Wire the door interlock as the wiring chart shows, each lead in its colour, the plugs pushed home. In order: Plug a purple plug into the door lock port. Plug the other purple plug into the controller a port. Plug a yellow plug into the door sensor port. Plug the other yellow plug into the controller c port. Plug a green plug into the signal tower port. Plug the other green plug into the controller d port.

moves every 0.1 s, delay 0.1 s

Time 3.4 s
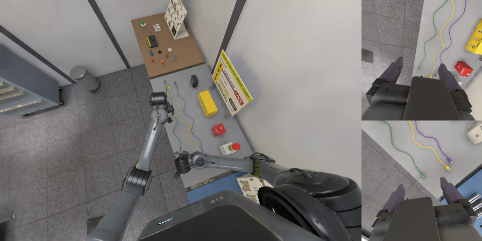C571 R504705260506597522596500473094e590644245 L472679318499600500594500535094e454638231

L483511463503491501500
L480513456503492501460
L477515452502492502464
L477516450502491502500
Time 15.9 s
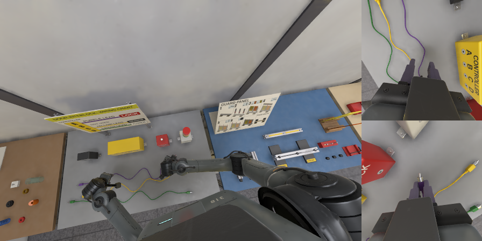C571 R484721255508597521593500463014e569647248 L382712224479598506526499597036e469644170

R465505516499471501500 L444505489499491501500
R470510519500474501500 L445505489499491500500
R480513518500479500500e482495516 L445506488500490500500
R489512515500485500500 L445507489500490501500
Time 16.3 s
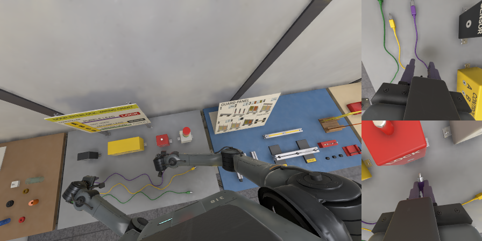C571 R469724262499597523600500505014e558645253 L357714219478598503512500599036e454648181

R497509510500491500500 L447509489500491501500
R499505504499495500500 L448512489500491500500
R500502501 L452516489500491500500
R500500501 L456518491500491501500
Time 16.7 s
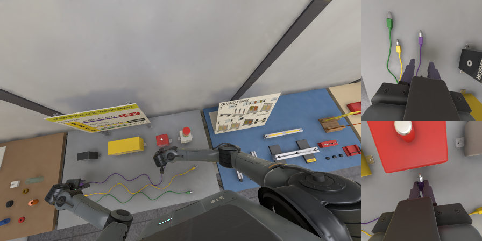C571 R468727266496598522598500518014e555644257 L334719214478598500498500600036e434647189

L467519493499491501500
L477517495499491501500
L486511497500493500500
L493506498500496500500
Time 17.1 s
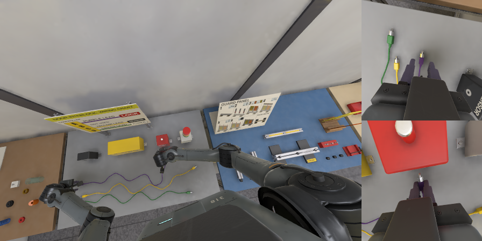C571 R468727266496598522598500518014e555644257 L321727212478598496485500599036e417642193

L497502499500498501500
hold
hold
hold
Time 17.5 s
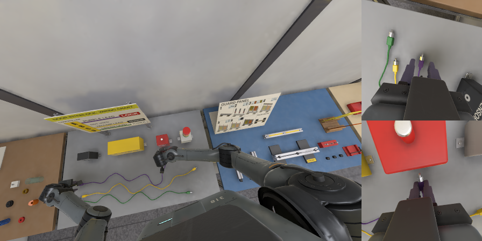C571 R468727266496598522598500518014e555644257 L320728211478597496482500598036e414640195

hold
hold
hold
R501499504
R501498508501500500500
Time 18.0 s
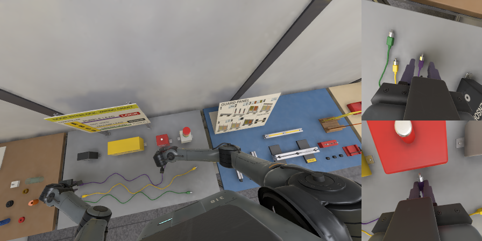C571 R468727266496598522598500518014e555644257 L320727211478597496482500598036e414641195

R501499509
R500500506
R499500505
R499500506
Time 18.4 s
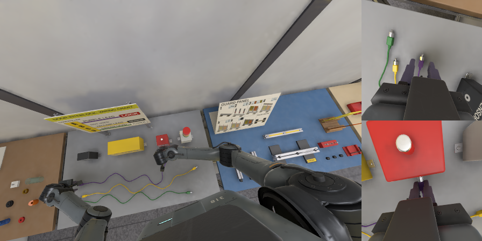C571 R468726269496597523598500518014e555643258 L320728211478597496482500598036e414641194

R499499508
R498499511
R497498515
R497498518
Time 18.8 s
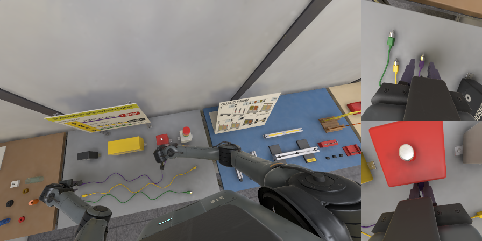C571 R468726271496598522598500518014e554643258 L320728211478597496482500598036e414640195

R497498518
R498498513
R499499506
R500499499
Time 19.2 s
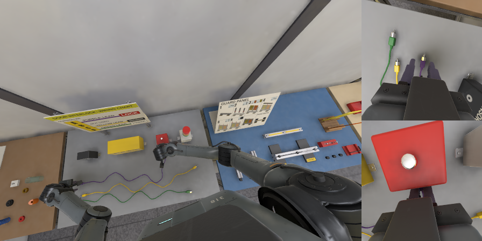C572 R467726273496598521598500518014e554643259 L320728211478597496482500598036e414640195

R501499497
hold
hold
R500500499 L503509501500500500492
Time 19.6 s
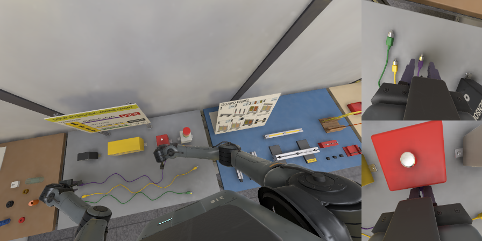C571 R468726272496597522598500518014e555643258 L320727211478597496482500598036e414641194

R500500500 L505517503
L505520503
R500500500 L502518502
L501514501
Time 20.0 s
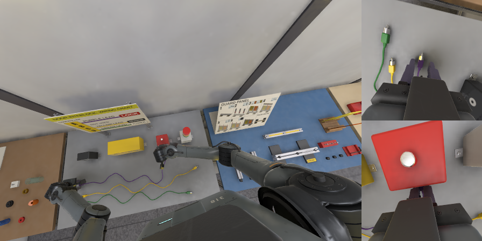C571 R467726272496597523598500518014e554643259 L321733212478597496482500598035e412640196

L500508500
L500504500
hold
hold
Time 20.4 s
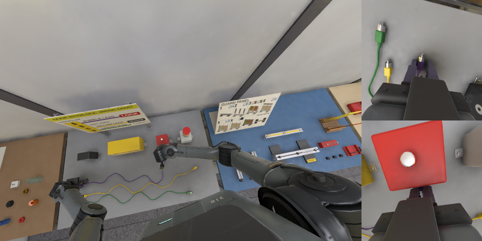C571 R467726272496597523598500518014e554643259 L321737213478597496482500598028e410638197

R500500500500500500522 L500501500500500500472
hold
hold
hold
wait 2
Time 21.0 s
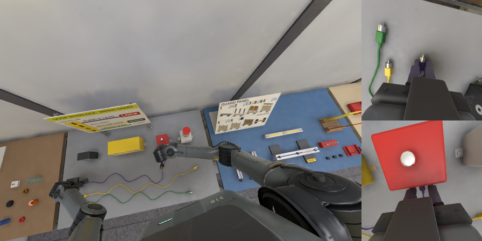C571 R467726272496597523598500518036e554643259 L321737212478597496482500598015e410638197

hold
hold
R502490496500501500500 L503491502500503500500
R505480491500502500500 L507481504500507500500
R515475487500504500500 L516473506500514500500
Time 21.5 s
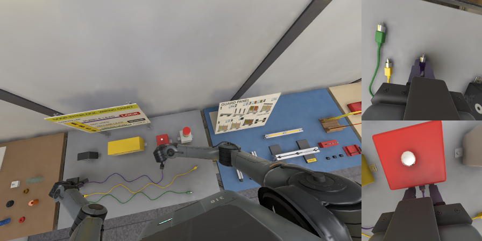C571 R468725272496597523599500517036e555643258 L321736213478597496484500599014e411639196

R526473487500507500500 L526470510500520500500
R541478491500508500500 L537475515500524499500
R553485495500507500500 L543483519500526499500
R560492498500507499500 L547491522500527500500
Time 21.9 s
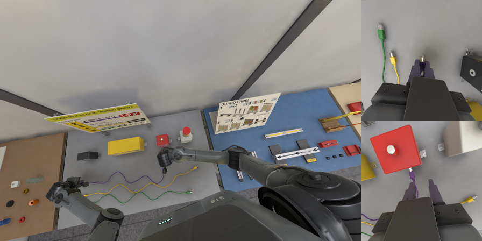C571 R478714267497597523600501508036e568645253 L332724217477597502511500599014e428646190

R560496499500508499500 L549495522500528500500
R560498499500508500500 L549497522500528499500
R560498500500508500500 L548497522500527499500
R560497500500507500500 L548498523500527500500
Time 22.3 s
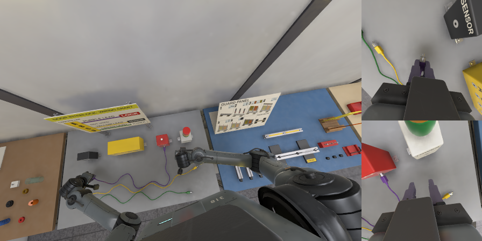C571 R504711266500597523600501497036e593642250 L353721227480597511550500587014e444648186

R560497500500507500500 L548498522500527500500
R559497500500507500500e547469502 L547499523500527499500
R559497501500508499500e544465505 L545501525501527499500
R559497502500508499500e542461504 L537506528501526500500
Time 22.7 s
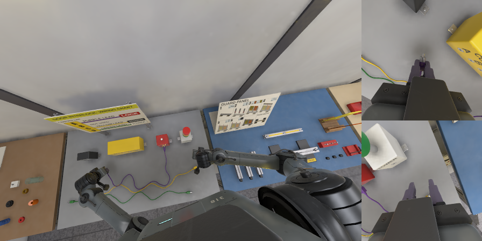C571 R531710265502597522599501486036e615630249 L374720237486598517580501560014e455648182

R559498499500507500500e541457504 L529512527500524500500
R559498499500507500500e537454506 L515514522500520500500
R558497500500507500500 L505512517500515499500
R553497501500507500500 L500508511500510499500
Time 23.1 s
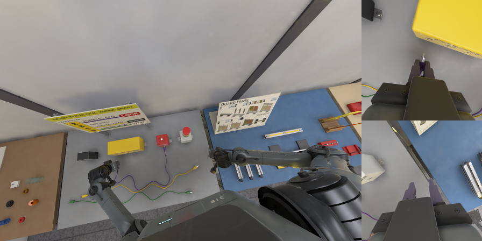C571 R557708266506597522597500475036e633612251 L386724248493597521596500528014e454648180

R548498500500508500500 L499504506500505500500
R539498500500508500500 L500502501500502500500
R530498500500507500500
R518499500500505500500
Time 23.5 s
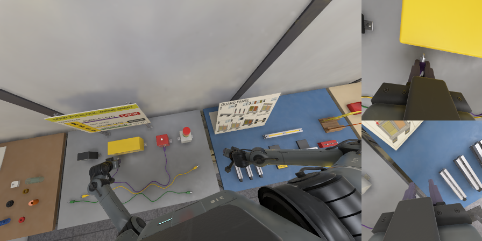C571 R578707266508597521593500464036e642594254 L386727251496598522598500518014e450648182

R510500500500504500500
hold
hold
hold
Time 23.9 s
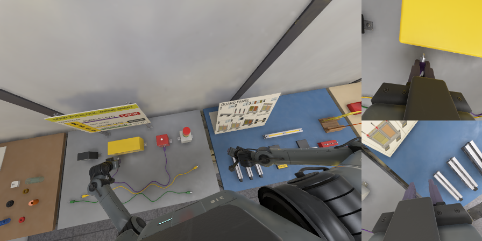C571 R583707266509597521591501458036e643590255 L386727251496598522598500518014e450648182

hold
L495499504
L491499508
R500500500 L492499509
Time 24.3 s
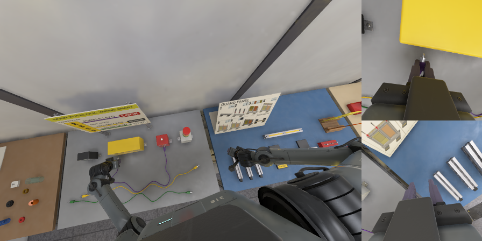C571 R583707266509597521591501458036e643590255 L386727251496598522598500518014e450648182

L496499506
L499500505
L500500506
L499499508
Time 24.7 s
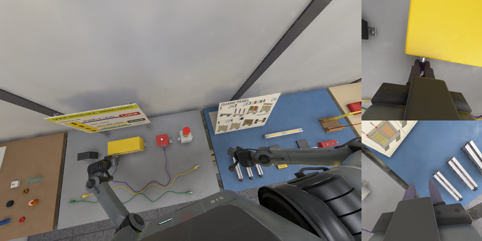C571 R583707266509597521591501458036e643590254 L384727254497598522598500518014e447648185

L497498511
L497498514
L496498518
L496498517
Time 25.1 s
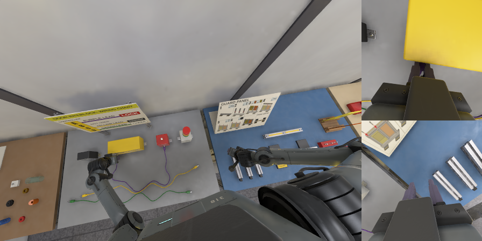C571 R584707265509597520591500458036e643590255 L383727256497598520598499517014e445648187

L497498512
L498498505
L500499498
L500499497
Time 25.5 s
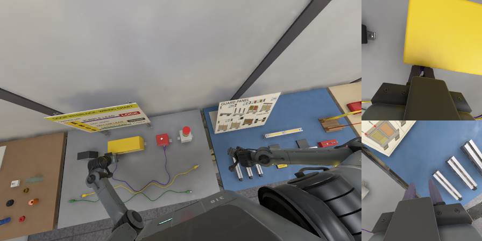C571 R583707265509597520591500458036e643590255 L383727257497598520598499518014e445648187

L500498497
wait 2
L500498497500500500522
hold
L500498497
hold
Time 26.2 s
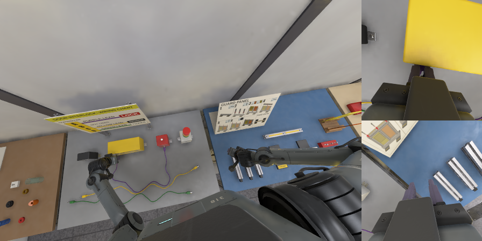C571 R583707266509597521591501458036e643590254 L383727257496598522598500518014e446648186

hold
hold
hold
hold
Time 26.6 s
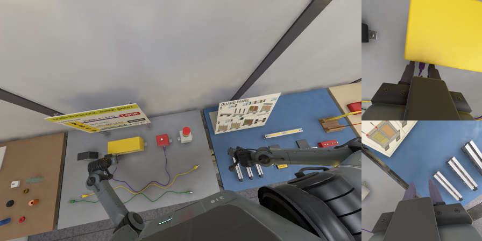C571 R583707266509597521591501458036e643590254 L383726256496598522598500518036e446648186

L500495497500499500500
L501486493
L498479485500495500500
L491476475500490500500
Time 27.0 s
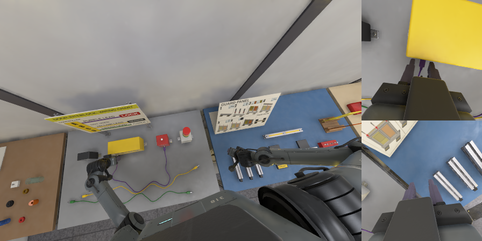C571 R583707266509597521591501458036e643590254 L383723255496598522598500519036e448648185

L482479467500484500500
L473486463500478500500
L467494462500473500500
L463499461500470500500
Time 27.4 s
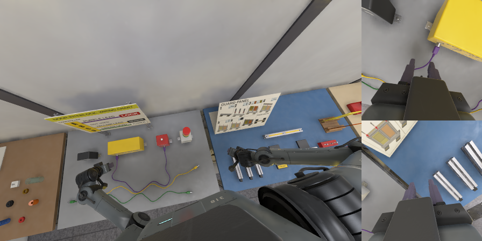C571 R583707266509597521591501458036e643590254 L376715242491597520591500541036e455648186

L463502461500469500500
L463503461499469500500
L463503461499468500500
L463503462500468501500
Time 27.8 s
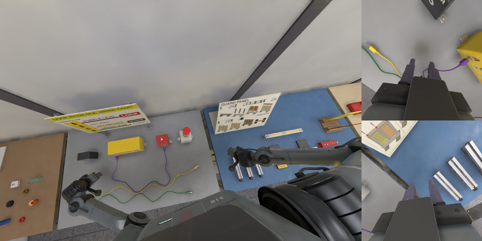C571 R583707266509597521591501458036e643590254 L360715225483598514563499578036e451648186

L464505462500469501500
L464508462499469501500
L465511464499470500500
L468516467500472500500
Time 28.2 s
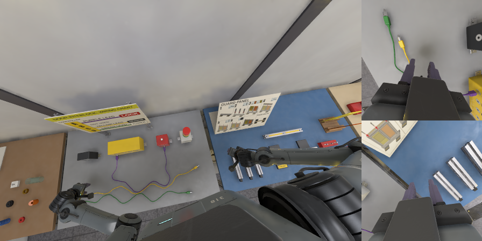C571 R583707266509597521591501458036e643590255 L344718208478598505520500598036e442648185

L473518472500477501500
L480517478499483501500
L487513486499488500500
L493508493500493500500
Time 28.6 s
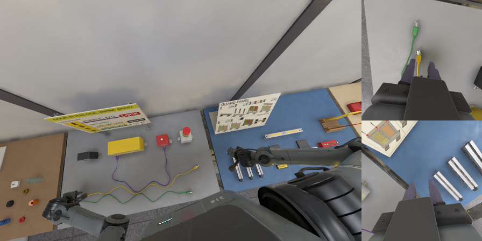C571 R583707266509597521591501458036e643590255 L332725195478597497484500599036e430646185

L497505497500497500500
hold
hold
hold
